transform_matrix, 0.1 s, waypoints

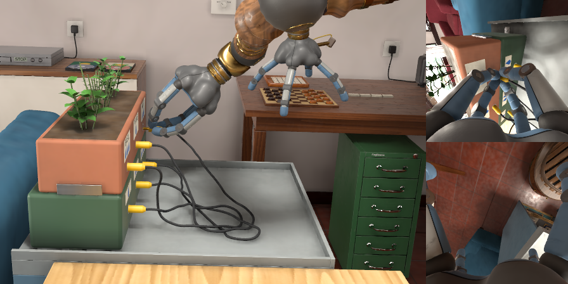R 473 -336 156, -6 -22 -97, 24 94 -23, 195, tips 0 -136 159, 137 0 162, 0 138 162, -139 0 162. L 807 37 149, 75 13 -65, -34 -77 -54, 8, tips 0 21 178, 6 4 177, -4 -7 176, -21 0 178. Camera 495 1308 510, 13 -95 -30, -99 -14 3
right matrix: -0.969 0.241 -0.056 0.473 0.247 0.944 -0.221 -0.336 0.000 -0.228 -0.974 0.156; gripper: 0.195; thumb: 0.000 -0.136 0.159; index: 0.137 0.000 0.162; middle: 0.000 0.138 0.162; ring: -0.139 0.000 0.162
left matrix: 0.572 -0.336 0.748 0.807 -0.621 -0.773 0.128 0.037 0.536 -0.538 -0.651 0.149; gripper: 0.008; thumb: 0.000 0.021 0.178; index: 0.006 0.004 0.177; middle: -0.004 -0.007 0.176; ring: -0.021 0.000 0.178

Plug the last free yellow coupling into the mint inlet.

right matrix: -0.969 0.242 -0.059 0.473 0.249 0.945 -0.213 -0.336 0.004 -0.221 -0.975 0.156; index: 0.138 0.000 0.161
left matrix: 0.570 -0.332 0.751 0.806 -0.621 -0.773 0.129 0.038 0.538 -0.540 -0.647 0.149; gripper: 0.000; thumb: 0.000 0.012 0.173; index: -0.007 0.000 0.169; middle: 0.000 0.004 0.169; ring: -0.006 0.005 0.170
